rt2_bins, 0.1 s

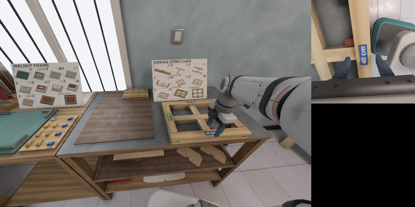R 376 -43 73, 0 0 -100, -96 -27 0, 57. Base. Camera 9 166 461, 79 15 -60, 18 -98 0

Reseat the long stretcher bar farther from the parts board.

0 128 128 122 128 128 128 127 128 128 128
